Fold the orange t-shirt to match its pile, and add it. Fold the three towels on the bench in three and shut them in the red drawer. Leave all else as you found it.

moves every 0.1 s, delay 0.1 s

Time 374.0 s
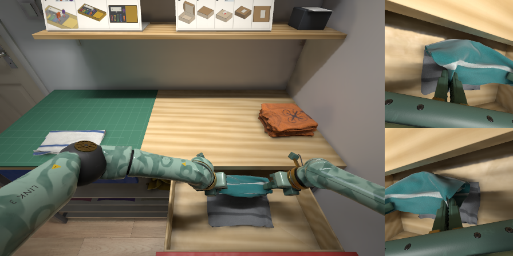C544 R572655328463589526593536509004e622576253 L525654329538589525592464488007e441571300 E500543

R501510521507500502500 L500511522507501498500
R501506518506500501500 L499508519506500498500
R500503514504500501500 L499504514505500499500
R500501508 L499502508
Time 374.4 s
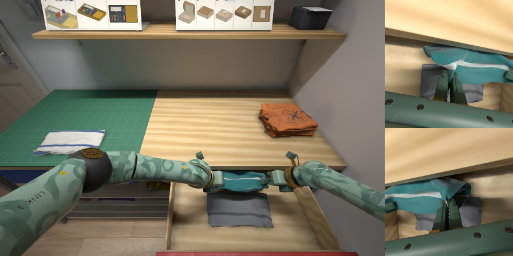C544 R572659336460585534592538513004e618581255 L525659337541585532591462483007e443575298 E500543

L499501503
hold
hold
hold
hold
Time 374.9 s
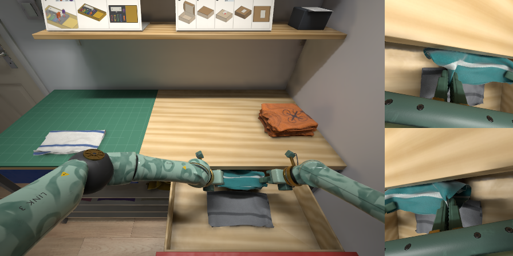C544 R572659337460585535592538513004e617582256 L525659338541585533591462483007e444575298 E500543

hold
hold
hold
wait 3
R500504500 L499504500
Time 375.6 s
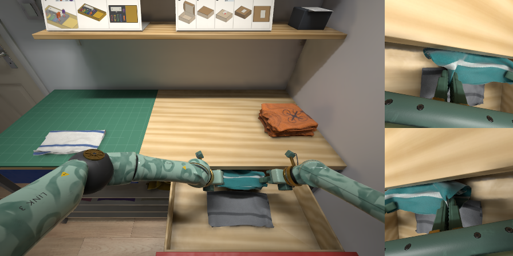C544 R572659337460585535592538513004e617582256 L525659338541585533591462483007e444575298 E500543

R500510499501499500500 L499510499500500499500
R501515498501499501500 L499516498500500498500
R501518497500499502500 L500518497500501498500
R501518494498499502500 L500518495498501497500
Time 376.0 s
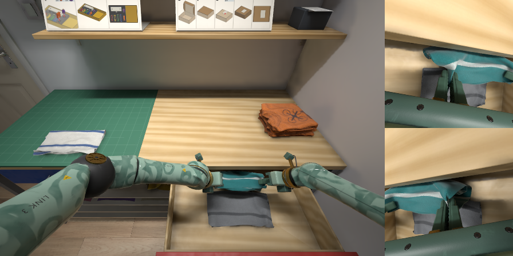C544 R572663337459584535591539514004e616584256 L525663338543584533590461483007e444578296 E500543

R500516491497499503500 L499516491496501497500
R500514485495498504500 L498514485494501496500e500504497
R500512480493498504500 L499513480493501496500e498503498
R500510478492499504500 L499511478492501495500e496503498
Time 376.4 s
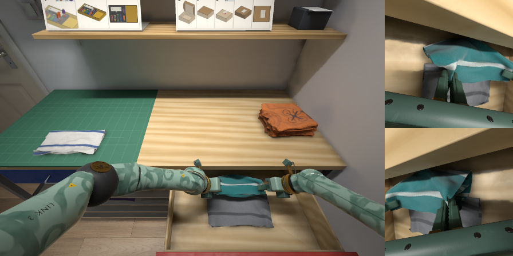C544 R572671332453583529588545514004e613588255 L525671333548584527588455484007e445582294 E500543

R501510478491499505500 L499510478491501495500
R501508478491498505500 L498508478492501495500
R500507478492499505500 L498507477492501496500
R501506477492499504500 L499506477492501495500
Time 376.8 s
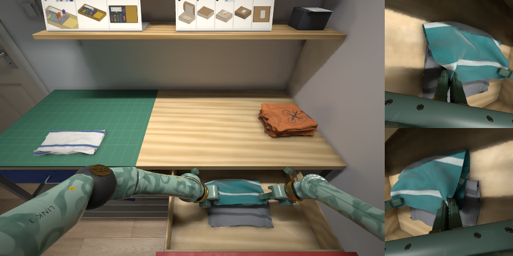C544 R572675324447583519585552510004e612589254 L524675325553583517585448488007e444583293 E500543

R501506477492499505500 L499506477492501495500
R501506477492499505500 L499505477492501495500
R500505478493499505500 L499505478492500495500
R501504480494500504500 L498505479493500495500
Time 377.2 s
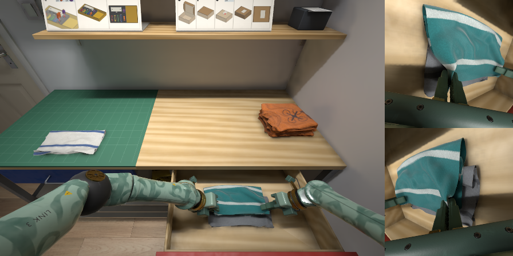C544 R571678314441580509581558505004e613590251 L524678316559581507581442493007e440586291 E500543

R501504482494500504500 L499504482494501496500
R501502486495499503500 L499502487496500497500
R501501491497499502500 L499501491497500498500
R501501495 L499501494
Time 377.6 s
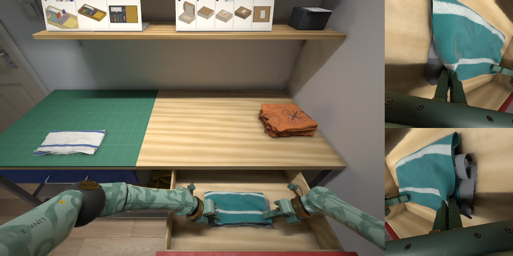C544 R571679307437577503577563500004e613591250 L524679308563577500577437498007e437591288 E500543

hold
hold
hold
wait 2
R501497504501500499500 L498498505502500501500e502492508
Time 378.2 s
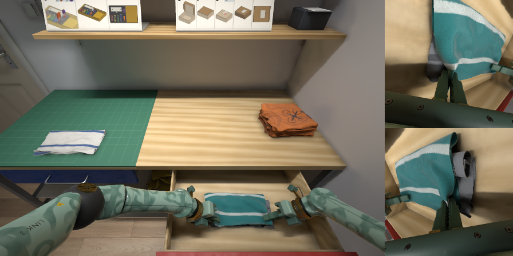C544 R571680306436577502577564500004e613591249 L524680307564577499577436499007e436592287 E500543

R501494509503501497500 L498495511504500503500e505486512
R501492516505501496500 L499493517506499505500e508482514
R501490520507500495500 L499491521508499506500e508484512
R501490523508501494500 L499490524509499506500e505489509
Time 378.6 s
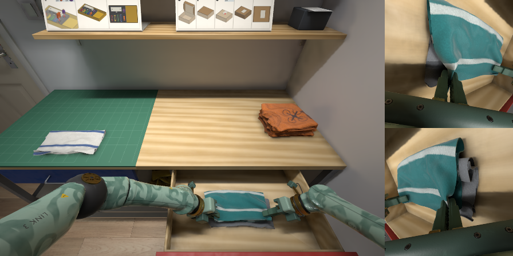C544 R571677311439579506579561502004e613590250 L524678312561579504579439495007e438587291 E500543

R501489523508501494500 L499490525508499506500
R501489523508501494500 L499490525508499505500
R501489524509501494500 L500489525509499505500
R501489524509501494500 L500489524509499506500
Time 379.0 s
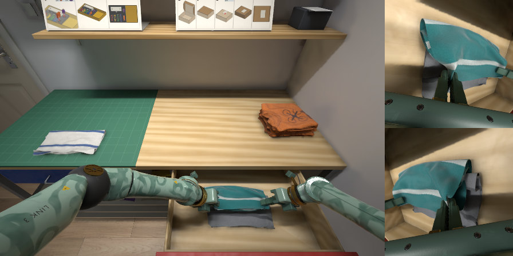C544 R571673321446583516584554508004e614588252 L524673322555582514584446489007e441583293 E500543

R501487524509501495500 L499489525509499506500
R501487525509502495500 L499488525509498505500
R501486524509502495500e501493508 L500487524509498505500
R501484520508502495500e504491506 L500485520508498505500
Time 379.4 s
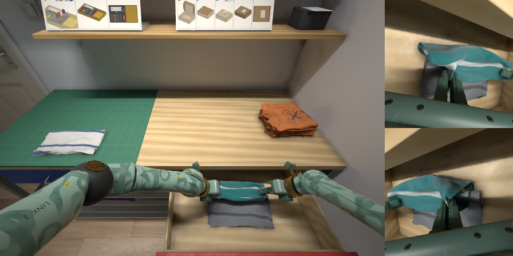C544 R572668332453583529588545513004e614586255 L525668333547584527588456483007e443581295 E500543

R501483514506501495500 L499484514506498505500
R500482508504501496500 L499483508504499504500
R501481504502501497500 L499482505502499503500
R501484501500501498500 L499485502
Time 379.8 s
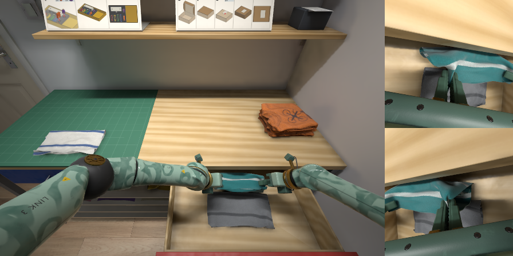C544 R572662336458584535591540514004e616583256 L525662337543584533590461482007e443578296 E500543

R501488500 L499489500
R500493500500500499500 L499494499
L499497500500500501500
hold
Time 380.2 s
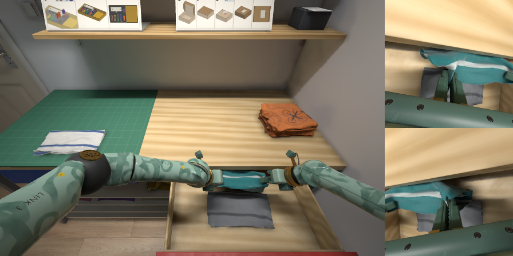C544 R572658336459584535591539513004e618581256 L524658338542584534591462483007e442576298 E500543

hold
hold
R501499500
hold
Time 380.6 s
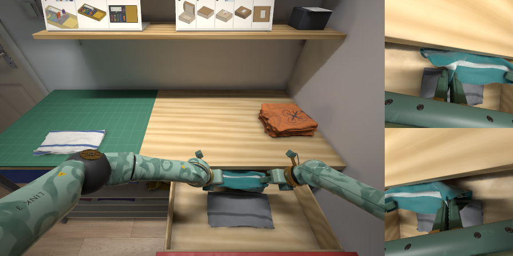C544 R572658336459584535591539513004e618581256 L524658338541585534591462483007e442576298 E500543

hold
hold
hold
hold
hold
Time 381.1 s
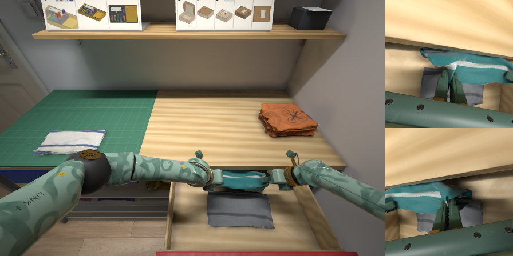C544 R572658336459584535591539513004e618581256 L524658338541585534591462483007e442576298 E500543

hold
hold
R501501500499498499500 L500500495499498500500
R501503499498496499500 L501501489498495500500
R501505498497493500500 L502502484497493499500e500504498
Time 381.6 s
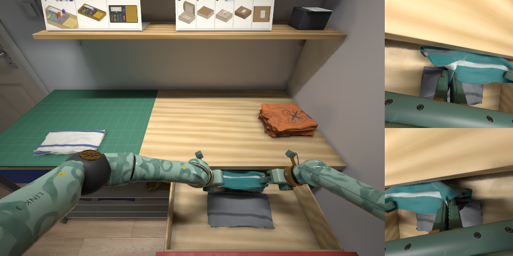C544 R572659336459585532591538515004e617581256 L525658336541585534591462486007e442576297 E500543

R501507498497491500500 L502504481496492499500
R501509498496490500500 L501505480495491499500
R500511497496490500500 L501506481495491499500
R501511495495493500500 L500508483495494498500
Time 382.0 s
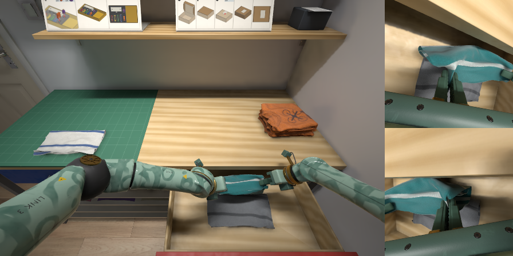C544 R572662335455586523588540524004e615583259 L525660329538586533591460499007e441579296 E500543

R501511492494496501500 L500510483495497497500
R500511489495498501500 L499511485495499497500
R501511487495499501500 L499511487496500497500
R501508488496499501500 L499510491497501498500
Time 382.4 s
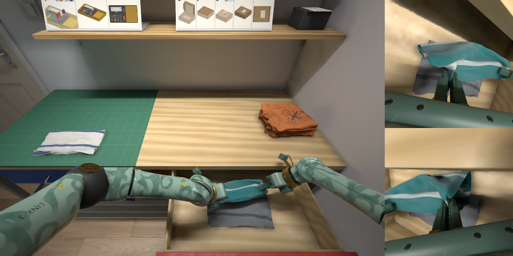C544 R572667332452587513586544526004e611585261 L526664323541587529590456505007e440583294 E500543

R501505492 L499507494498501499500
R501503496499500500500 L499504497499500499500
hold
hold
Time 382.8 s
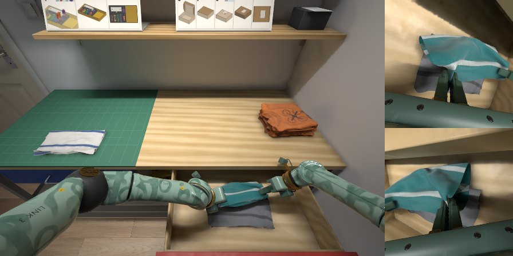C544 R572670329450586510585546525004e611586261 L526667320543586526589454506007e440585292 E500543

hold
hold
R501500496499501500500 L498502497499501500500
R501503492498501501500 L498504495498502498500
R501505487497502502500 L498507492497503497500
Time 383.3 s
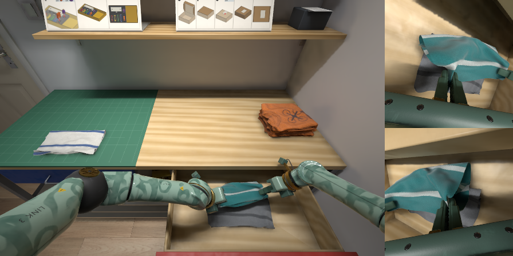C544 R572670328450586510585546524004e611586261 L525667320543586526588454506007e439585292 E500543

R501507484495503503500 L498509490497504496500e496500500
R502507483495503503500 L498510489496505496500
R502507483495503503500 L498509489496505495500
R501507482495503503500 L498509489496505495500
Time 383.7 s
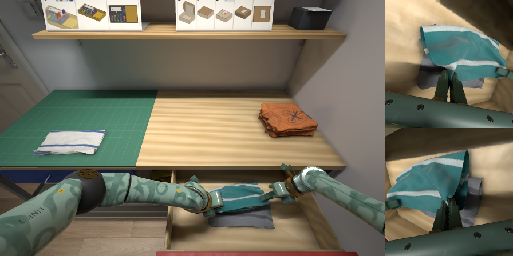C544 R572673321446584506584552518004e612588257 L525671316550584518586448503007e438586292 E500543

R501507482495503503500 L498509489496505495500
R502506482495504504500 L498509489496505496500
R502506482495504504500 L498508489496505496500
R502506482496504504500 L498508489496505496500
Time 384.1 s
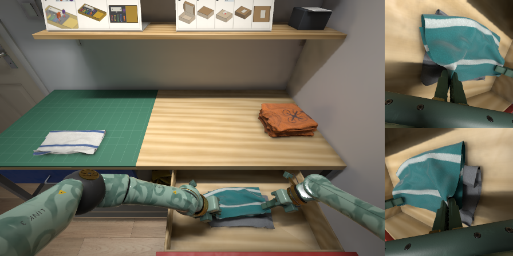C544 R572676315442582503581557511004e612589254 L525675311556582510582443500007e438586292 E500543

R501506482496504503500 L498507491497504496500
R501505484496504503500 L498506493497503496500
R501504486496504503500 L499505494497503497500
R501502489497503502500 L499504495498503497500
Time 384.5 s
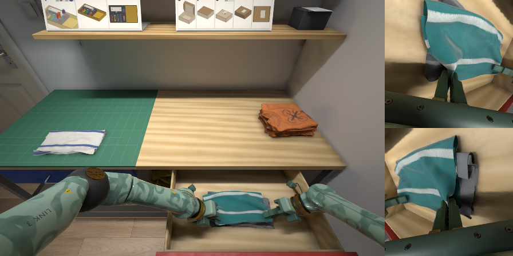C544 R572678308438578502579562502004e613590250 L524678307562579502579438499007e440585293 E500543

R502501492498502501500 L499503497499502498500
R501500495 L499501499500501499500
hold
hold
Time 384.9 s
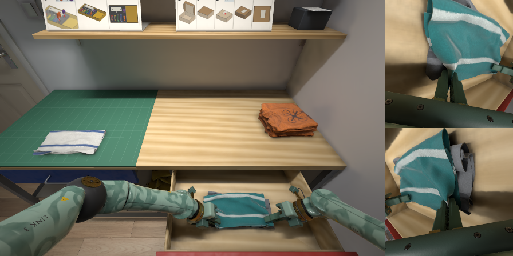C544 R572679305436577501577564498004e614590248 L525680305564577498577436498007e438589289 E500543

hold
R502498505501499499500 L499498504501498501500
R502496510503497498500 L498495507502497503500
R501493515504496496500 L498492509504496504500e508480515
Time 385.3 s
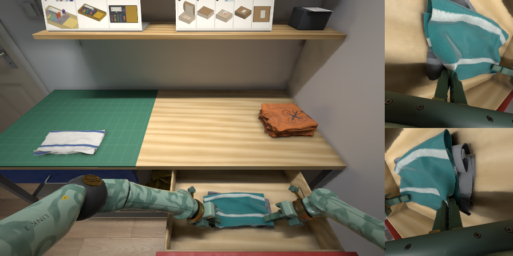C543 R572679306436577502577564500004e614590249 L525679306563578500578437499007e438588290 E500543

R501492518504496495500 L499491510504495505500e499491506
R501490521505495495500 L500489512505494505500e491503498
R501489522506494495500 L499487515506493505500
R501489524506494495500 L500486516506493505500
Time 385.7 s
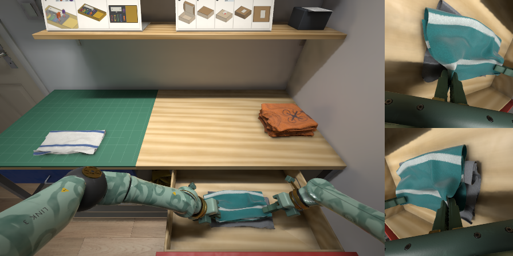C544 R572676314441581503580559509004e613589253 L525675310558581509582442501007e439584293 E500543

R501489525506495495500 L500486517506494505500
R501488525507496495500 L500486516506494506500
R500487524507496496500 L500485516506494506500
R500485519507496497500 L500484513506495505500
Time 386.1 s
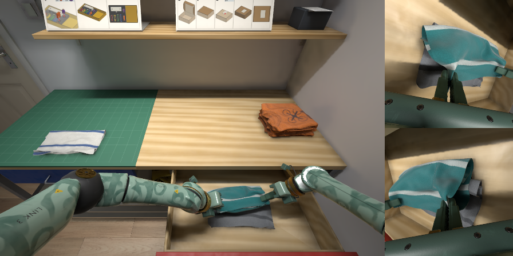C544 R572671324446584506583552521004e611588258 L525669317550584521585448504007e437585292 E500543

R501483514506497497500e506489504 L500484510505496504500
R501480510504499497500 L500484507503497504500
R501479506503500497500 L499484506502499503500
R501482503503500498500 L499487504502499502500
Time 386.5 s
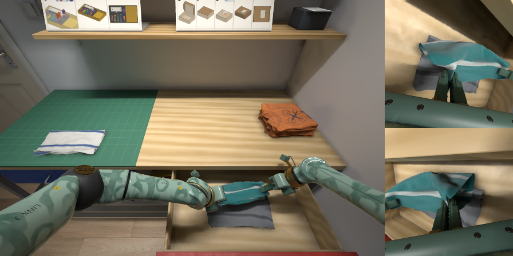C544 R572664330449585510584547527004e613584261 L525662321544585528588453506007e437584293 E500543

R501486502 L499491502501499502500
R501492501 L499495500
L499497500
hold
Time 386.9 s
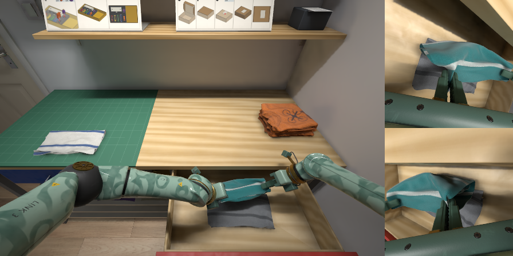C544 R572659330449585512584546528004e615582260 L525659322543585530589454505007e437582294 E500543

hold
hold
hold
hold
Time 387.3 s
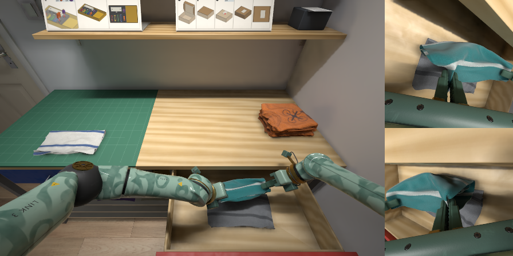C544 R572659330449585512584546528004e615582260 L525659322543585530589454506007e437582295 E500543

hold
hold
R502498494500502499500 L499500499500502500500
R502498488499504499500 L499500498499505500500
R502498481499507500500 L499500497499507499500
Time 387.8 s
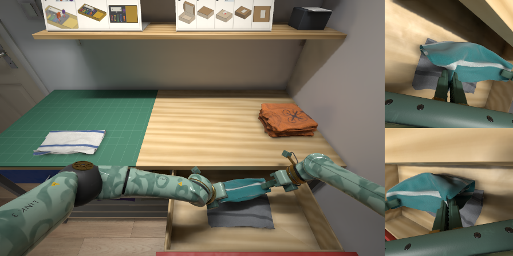C544 R572659329450586512585546527004e616581259 L525659322543585529589454505007e437582294 E500543

R501499478498509501500 L498500497498509499500
R501499478498510501500 L498500496498510498500e498489507
R501499482497509501500 L498501496498510498500e499489506
R501502487497507502500 L498504495497508498500
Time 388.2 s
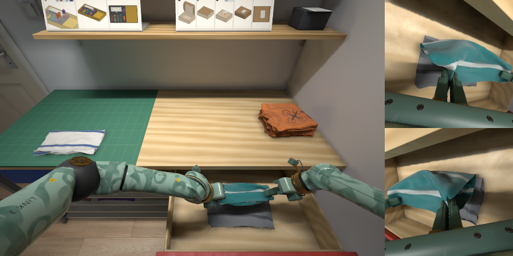C544 R572659321451586516587547516004e621578252 L525659320548585522588452495007e436579296 E500543

R501506491497504502500 L499507495496505498500
R501513493497502503500 L499513495496503497500
R501520493496501503500 L499518495497502496500
R501521493496500504500 L499519493497501496500
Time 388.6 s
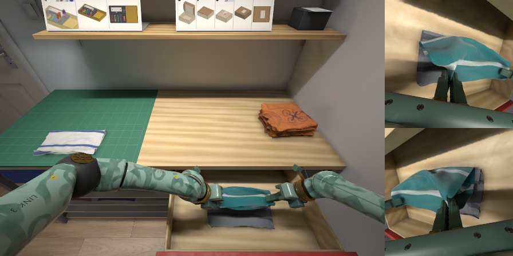C544 R572662317449584516586551508004e622579250 L525663318552584513585449490007e436578297 E500543

R501519492496500504500 L499518492496500496500
R501518489496500504500 L499517490496500496500
R501516487496499504500 L498517488496500496500
R501515486495499503500 L498516487496500496500e502508495
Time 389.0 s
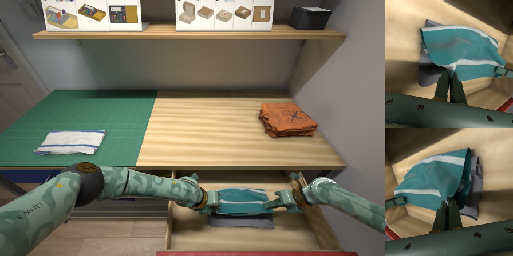C544 R572671314443582510582557504004e618584250 L525671315557582508582443492007e437583294 E500543

R501515485495500503500 L499515486495500496500
R501513486495500503500 L499513487495501496500
R501510488496500503500 L499510488496501497500
R501507490497500502500 L498508491497500497500
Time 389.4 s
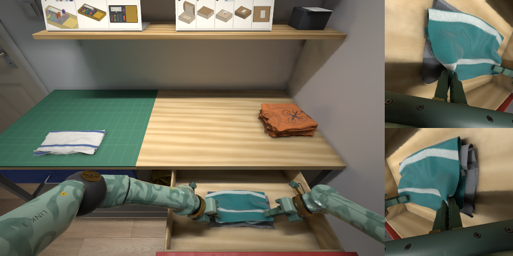C544 R572677308438579504579562501004e615588249 L525677309562578502578438496007e438587291 E500543

R501505493497500501500 L499505494
R501503496 L499503497
L499501500500500500500
hold
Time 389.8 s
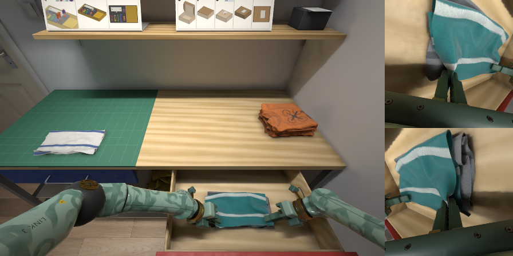C544 R572679305436577501577564499004e614590249 L525680306564577499577436498007e437591288 E500543

hold
R501496504501500499500 L499496504501499501500
R501492508503499498500 L498493508503499502500
R501487513504499497500 L498488512504499503500
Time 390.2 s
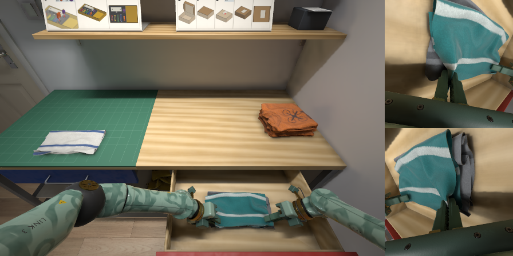C544 R572679306437577502577563499004e614590249 L525679306564577499577436498007e437590288 E500543

R501484517505499497500 L499485514505498504500e499486511
R501482518505498496500 L499482515505497505500
R501481518505498496500 L499482515505497505500
R501480517504498495500 L499481514505497505500
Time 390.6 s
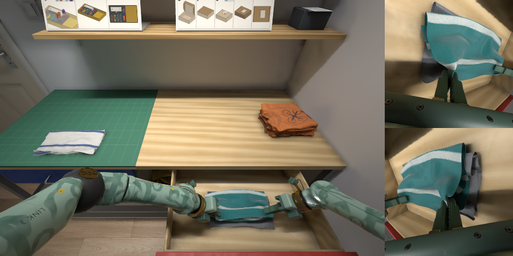C544 R572673312440580505580560505004e616587251 L525673311560580506580440497007e437584293 E500543

R500479515504498495500 L499482512505497504500
R500478511504499496500 L499482510504498504500
R501477508503500497500 L500481508502499504500
R501476505502500497500 L500482506501499503500
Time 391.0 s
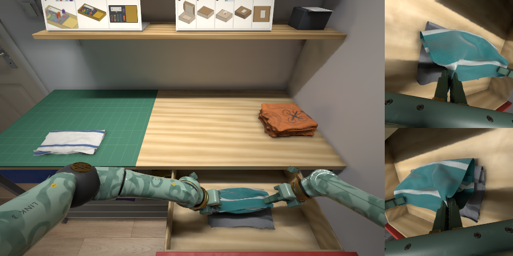C544 R572665318445583509583554510004e618582253 L525666316554583513584446496007e435582294 E500543

R500476504501500497500 L500483504501499503500
R500477503501500497500 L499485503
R501479502 L499486502501500502500
R501484500501500498500 L500490501501500502500
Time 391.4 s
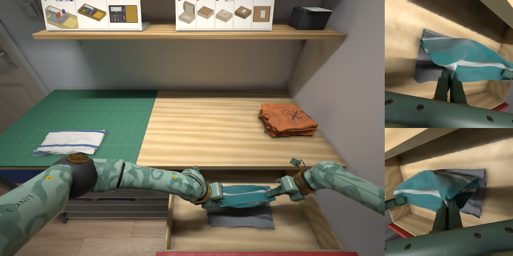C544 R572655320448585511585551512004e622577252 L525659318551585515586449496007e434578297 E500543

R501488500 L499493500
R501493500 L499496500
hold
hold
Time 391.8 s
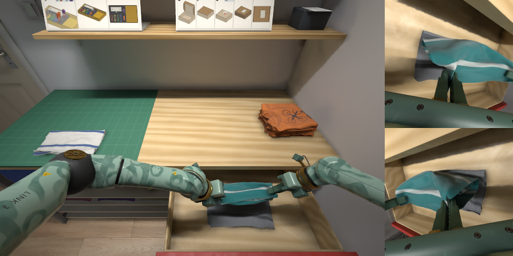C544 R572650321449585511586550512004e624574252 L525655319550585516587450496007e434576298 E500543

hold
hold
hold
hold
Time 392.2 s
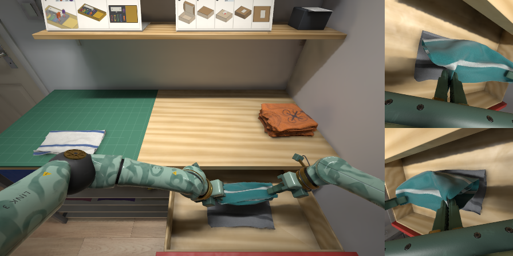C544 R572650321449585511586550512004e624574252 L525655319550585516587450496007e434576298 E500543

hold
hold
R500501497500502500500 L499502499500501501500
R500504494500503500500 L499503499500503500500
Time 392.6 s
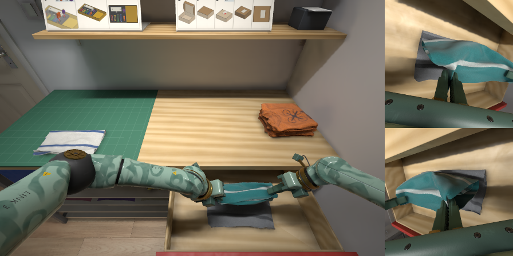C544 R572650321449585511586550512004e624574252 L525655319550585516587450496007e434576298 E500543

R501509491500505500500 L499505498500504500500
R501512490500506501500 L498507498500505499500e503498501
R501515492500504501500 L499509498499504499500
R501516494499502501500 L499511499499503499500
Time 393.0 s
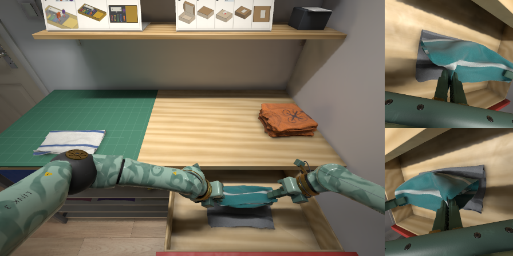C544 R572654317449585514586551506004e624575249 L525657318551585513586450491007e435576298 E500543

R501517496499501501500 L499513498499502499500
R500518497500501501500 L499514498500501498500
R501518497500501501500 L499515497500501498500
R501518496499501502500e495508502 L499516497499501498500
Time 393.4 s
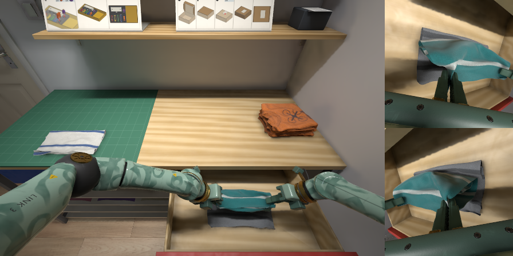C544 R572662316447584514585553504004e622579249 L525663318553584510585448489007e436578297 E500543

R501517495498500503500 L499516496498500498500
R501516494497499503500 L499516493497499497500
R501516491496499503500 L499516490496499496500
R501515491496499503500 L499516488496500496500
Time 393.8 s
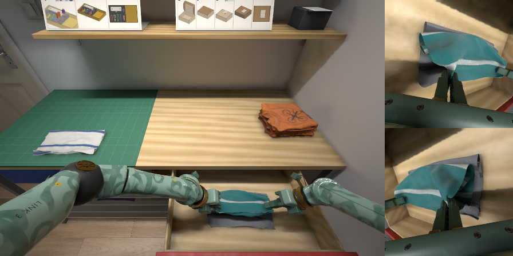C544 R572669314444582512582556503004e619583249 L525669315556582508583445490007e437582294 E500543

R501514490496499504500 L499515488496500496500
R501514489495499504500 L499514488495499496500
R501512489495499503500 L499512489495499496500
R501509490496499502500 L499511490496499497500
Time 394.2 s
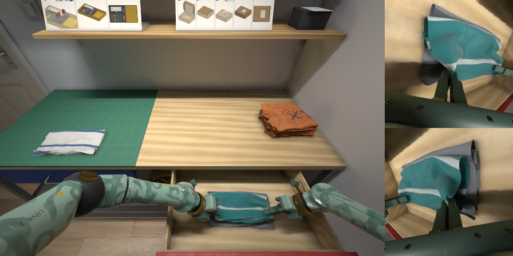C544 R572675310438579506579562500004e616587250 L525676310561579502579439495007e437587291 E500543

R501507492497500502500 L499508491497500498500
R501505494498500501500 L499505494
L499503497499500499500
hold
